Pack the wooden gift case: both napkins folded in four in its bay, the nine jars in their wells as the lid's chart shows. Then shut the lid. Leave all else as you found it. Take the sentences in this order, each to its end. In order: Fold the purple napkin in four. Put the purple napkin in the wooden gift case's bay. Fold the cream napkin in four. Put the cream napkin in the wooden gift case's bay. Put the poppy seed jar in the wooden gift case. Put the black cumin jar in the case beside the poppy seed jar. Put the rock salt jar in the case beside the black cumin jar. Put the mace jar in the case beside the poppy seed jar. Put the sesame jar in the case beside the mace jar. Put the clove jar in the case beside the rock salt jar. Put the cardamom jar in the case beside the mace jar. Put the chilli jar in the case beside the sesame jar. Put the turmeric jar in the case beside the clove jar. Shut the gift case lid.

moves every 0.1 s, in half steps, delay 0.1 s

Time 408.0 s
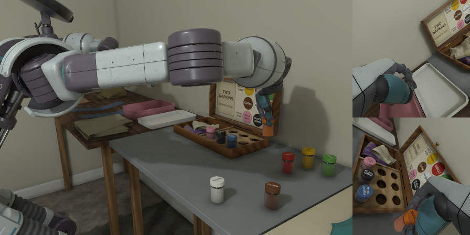C516 R581586531518598501504498600033t521531653i529584655m505584654e506516416 L444574654506600503410507457000t544404617i541364650m508450580e306517673

R450502546501506502500e502494506
R452502546500506500500
R454508542498506501500
R463502537500506500500
R471508528500504500500
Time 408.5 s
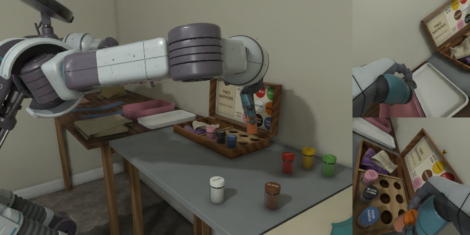C516 R569587542517599500510498599033t521531653i529584655m505584654e507513418 L444574654506600503410507457000t544404617i541364650m508450580e306517673

R481518518
R489528512
R491536508
R494538505
R497534503500502500500
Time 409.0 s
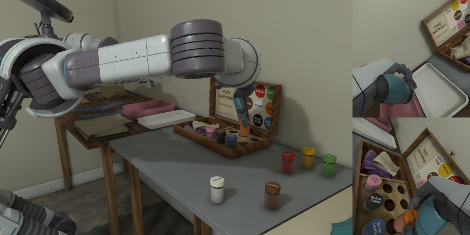C516 R563593548517599500512498599033t521531653i529584655m505584654e509513421 L444574654506600503410507457000t544404617i541364650m508450580e306517673

R498522501
R500510500
hold
hold
hold
